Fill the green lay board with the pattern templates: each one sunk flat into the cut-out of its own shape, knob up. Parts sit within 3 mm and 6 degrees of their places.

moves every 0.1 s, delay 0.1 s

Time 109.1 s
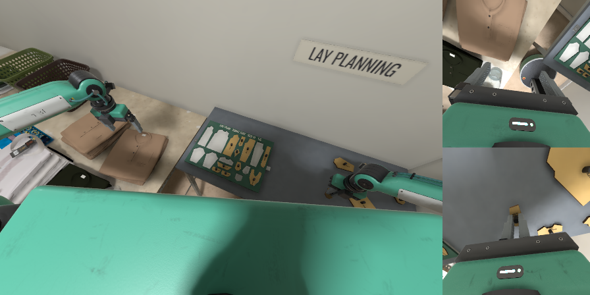C559 R621671293500600500584500446011e662559235 L398626348500600499600500493110e343562274

R449497518e495514545
R450497518
R449498517
R449498517
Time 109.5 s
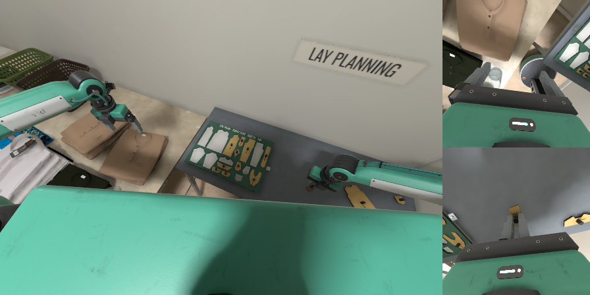C559 R599670301500600500584500446011e659567254 L398626348500600499600500493110e343562273

R449498517e482518550
R449499517e478517551
R449500518e475518549
R450500517500501500500e471519547
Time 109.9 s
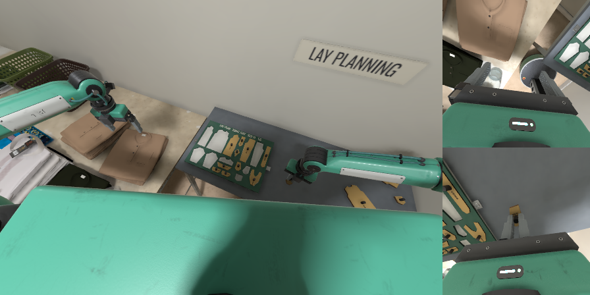C559 R577670309500600500584500446011e650574276 L398626348500600499600500493110e343562273

R450501517e468519545
R450501517e465517543
R449501517501500501500e462516541
R450502517e461516537
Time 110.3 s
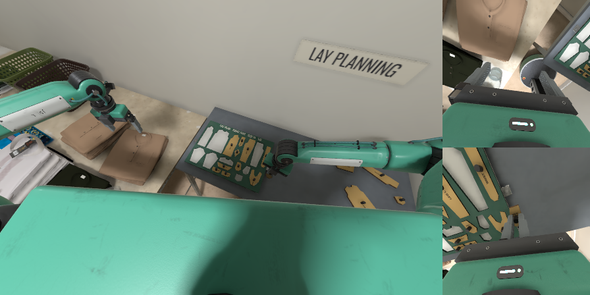C559 R555671317501600500584499445011e635582295 L398626348500600499600500493110e343562273

R456505515e463516530
R464509512e467514524
R474512509
R484513505
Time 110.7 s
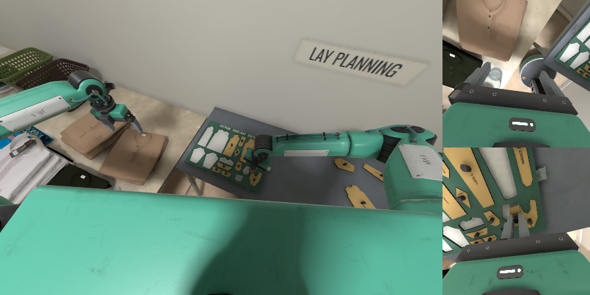C559 R537674323500600500584500445011e621588305 L398626348500600499600500493110e344561273

R493511502500501500500
R499509500
R502505499
hold
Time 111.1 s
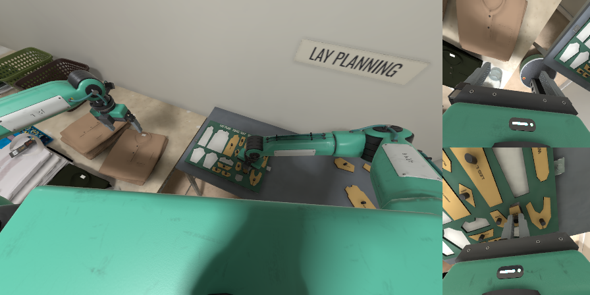C559 R534679324501600500583500444011e618591306 L398626348500600499600500493110e343561273

hold
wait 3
R502499499
hold
hold
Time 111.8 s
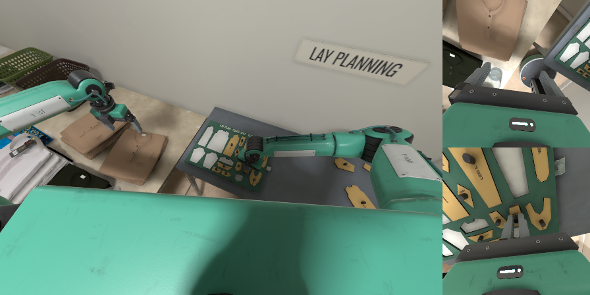C559 R534678324501600500583500444011e619591306 L398626348500600499600500493110e343561273

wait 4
R501502498
R501504498
R501504499
R501504499
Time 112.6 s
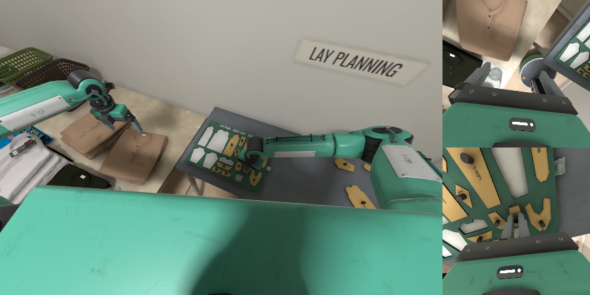C559 R534680324501600500583500444011e618592306 L398626348500600499600500493110e343561273

R501504499
R500504499
hold
R501500499
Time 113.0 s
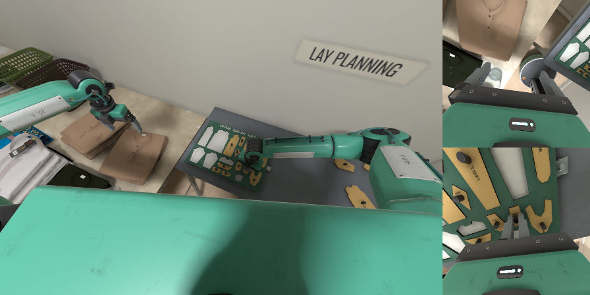C559 R534682324501600500583499444011e618592305 L398626348500600499600500493110e343561273

R501500499
hold
R501500499500500500517
hold
hold
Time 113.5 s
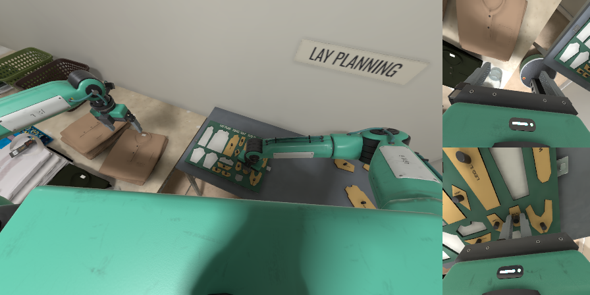C559 R534682324501600500583499444028e618592305 L398626348500600499600500493110e343561273

hold
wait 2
R500491499
R501483498
R507481495
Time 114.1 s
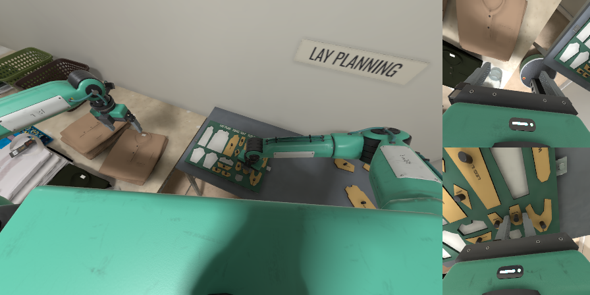C559 R534678324501600500583500445028e619591306 L398626348500600499600500493110e343561273

R514484491e514487495
R523489485
R531493480500500500503
R539496474
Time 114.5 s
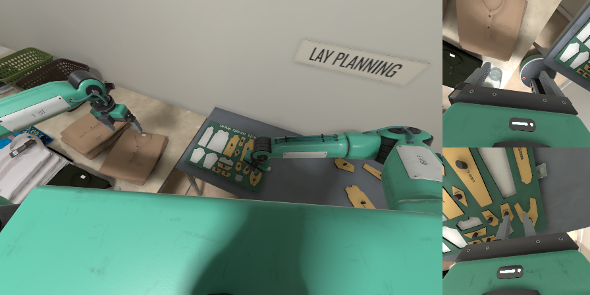C559 R545673317501600500583500444031e628587300 L398626348500600499600500493110e344562273

R544497470e537486467
R546497469
R546497469
R546498469
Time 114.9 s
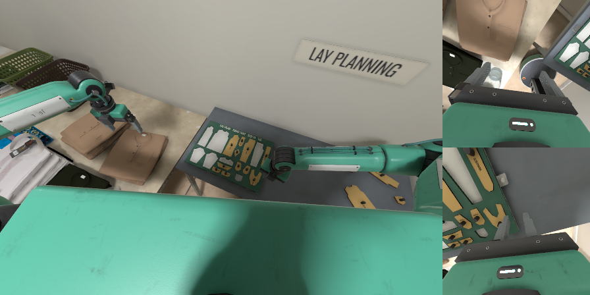C559 R565672304500600500583500444031e644581283 L398626348500600499600500493110e343562273

R546498469500500500503
R546499469e527479452
R546500469e524476451
R546500469
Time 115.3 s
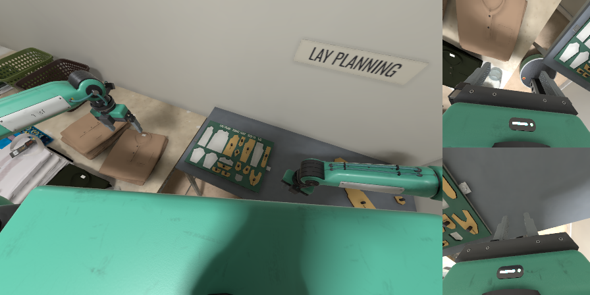C559 R582672293500600500583500444034e656572261 L398626348500600499600500493110e343562273

R546500468
R545501469
R545501469500500500503
R545502470
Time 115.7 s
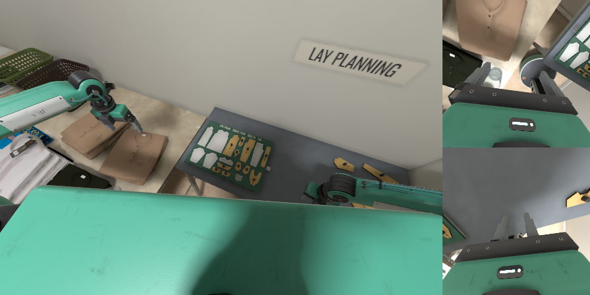C559 R604672278500600500583500444037e662561237 L398626348500600499600500493110e343562274

R546502469
R546503469
R544504470
R540504473e495484469
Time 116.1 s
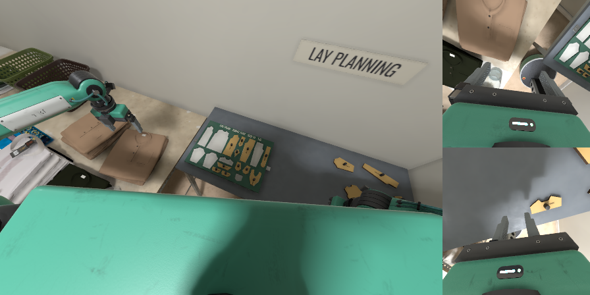C559 R621674267500600500583500444037e661551218 L398626348500600499600500493110e343562274

R534505477500500500503e495489476
R524506484
R515506489
R507504494
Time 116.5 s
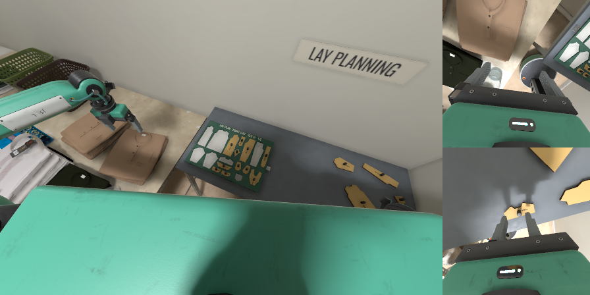C559 R632676259500600500583501444040e660547211 L398626348500600499600500493110e343562274

hold
hold
hold
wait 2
R498499500
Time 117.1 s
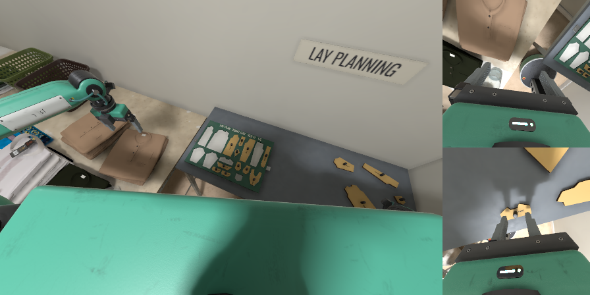C559 R632676259500600500583500444040e660547211 L398626348500600499600500493110e343562274

hold
hold
hold
R499505500
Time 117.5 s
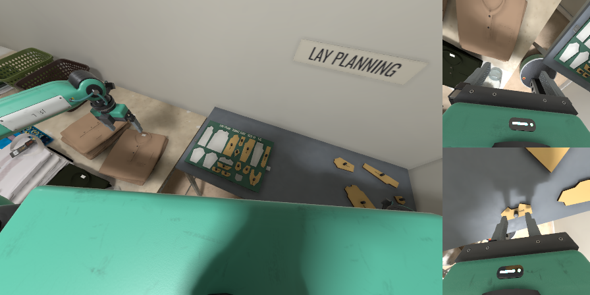C559 R632676259500600500583500444040e660547211 L398626348500600499600500493110e343562274

R498511500
R498512500
R500511499
R500508499
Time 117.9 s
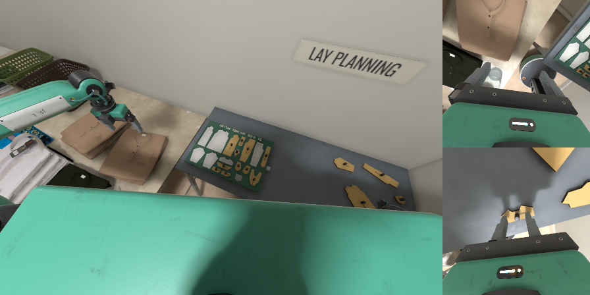C559 R631681259500600500583500444040e661550216 L398626348500600499600500493110e343562274

R500505499
hold
hold
R499500499500500500460
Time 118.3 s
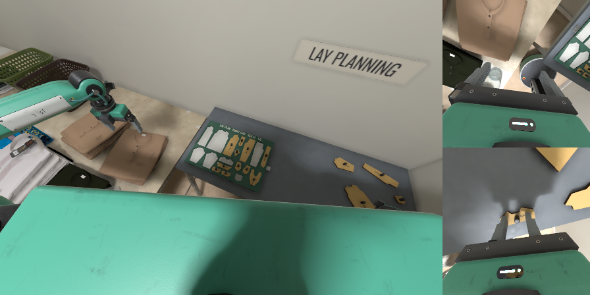C559 R632683259500600500583500444040e661551217 L398626348500600499600500493110e343562274

hold
hold
R500499499
hold
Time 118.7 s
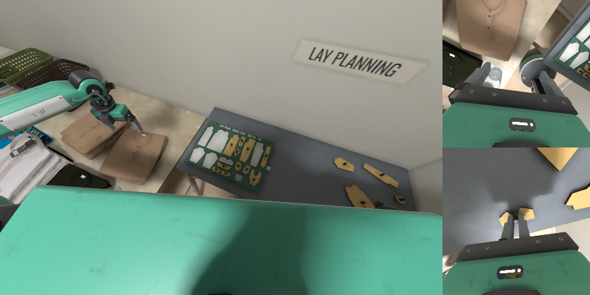C559 R632683259500600500583500444011e661551217 L398626348500600499600500493110e343562274

hold
R500489499
R499479499
R494476502
R486479507
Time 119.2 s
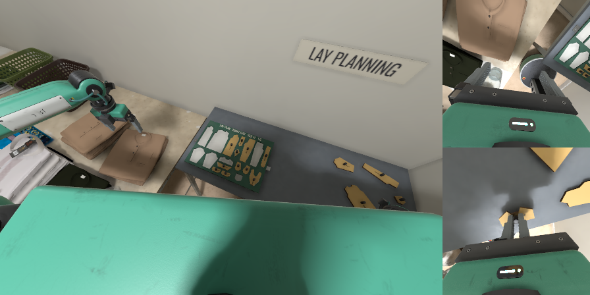C559 R631676260500600500583500444011e660547212 L398626348500600499600500493110e343562274

R477484514
R469489520
R460493525
R454496528500499500500
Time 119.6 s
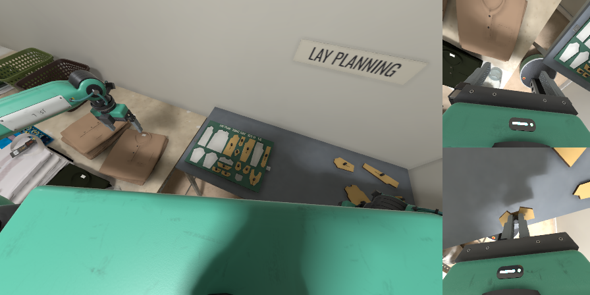C559 R618671268500600500583500444011e661551218 L398626348500600499600500493110e343562274

R452497530
R452497530
R452497529e497524557
R452497528
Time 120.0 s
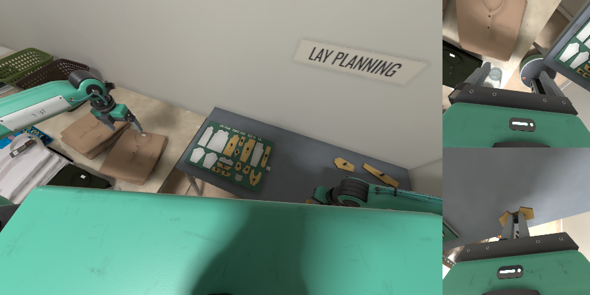C559 R597670281500600500584500445011e661563241 L398626348500600499600500493110e343562274

R452497529
R451498529
R452499529501499500500
R452499529
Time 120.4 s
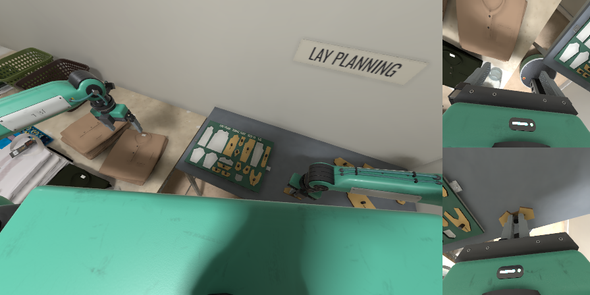C559 R576669294500600500584500446011e654573266 L398626348500600499600500493110e343562273

R452499529e469518556
R452499529e466515554
R452499529e464515549
R453500529500499501500e462514544
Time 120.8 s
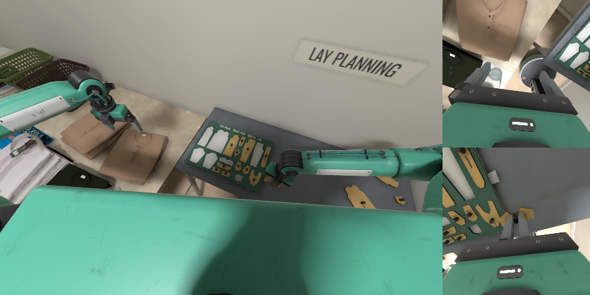C559 R553670309501600500584500446011e640581289 L398626348500600499600500493110e343562273

R453500529
R453501529
R453501528
R453501528e455509531
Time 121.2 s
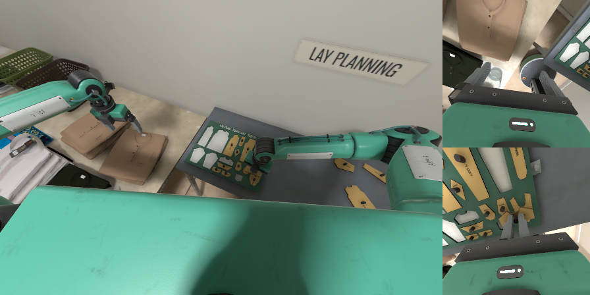C559 R535670320500600500585500447011e622587305 L398626348500600499600500493110e343561273

R453501529e453507529
R455502528e454506525
R459505525
R466508521
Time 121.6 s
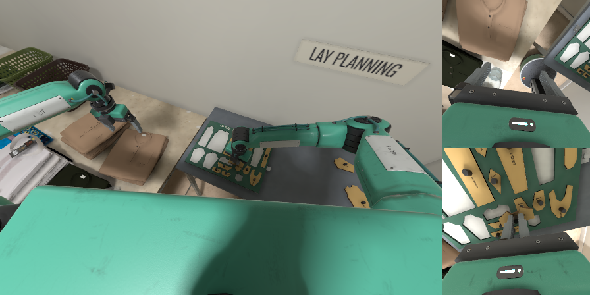C559 R513673334500600500585500447011e602590316 L398626347500600499600500493110e344562273

R476512514501499501500
R486514509
R494512504
R499509501
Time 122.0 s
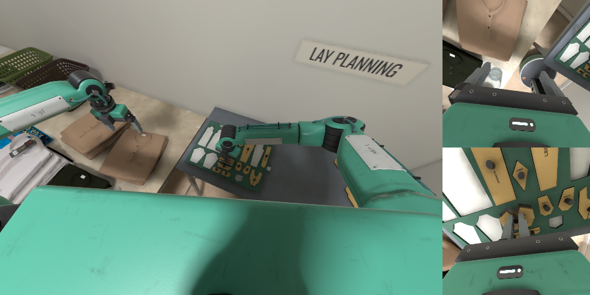C559 R508678338500600501585501447011e594594318 L398626347500600499600500493110e344561273

R501505499
hold
hold
hold
R501499499500500499500
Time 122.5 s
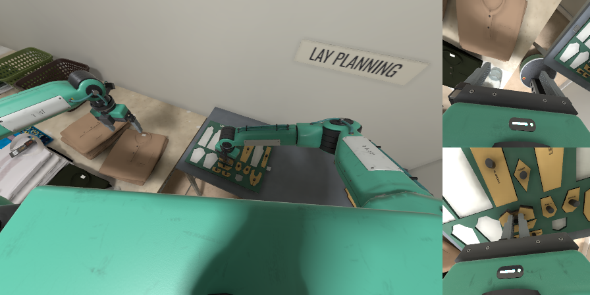C559 R508679338500600501585501447011e594595317 L398626348500600499600500493110e344561273

hold
hold
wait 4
R502499498
R503499498
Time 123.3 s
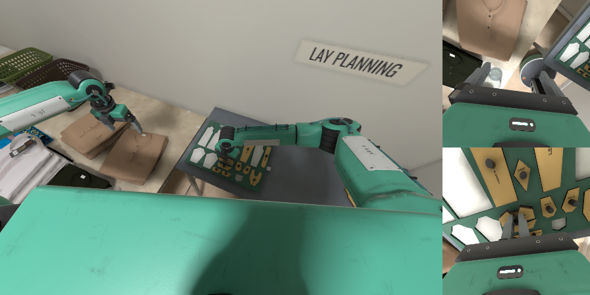C559 R508679338500600501585500447011e593595317 L398626347500600499600500493110e344561273

hold
hold
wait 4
R501501499
R501503499
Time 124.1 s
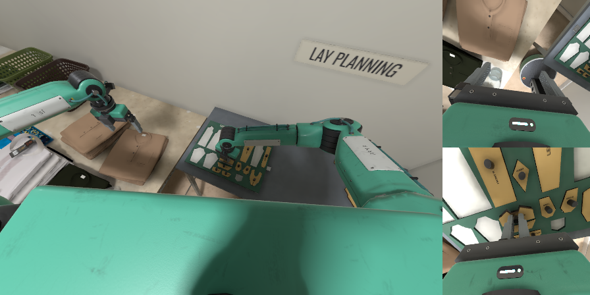C559 R508679338500600501585500447011e594595317 L398626348500600499600500493110e344561273

R501504499
R500504499
R500504499
R501504499
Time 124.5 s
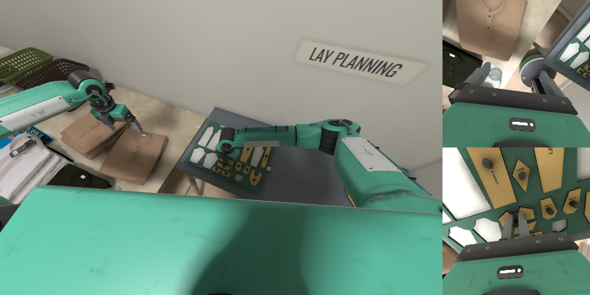C559 R508682338501600501585500447011e593596317 L398626348500600499600500493110e344561273

R501502499
hold
hold
R501500499500500500517
hold
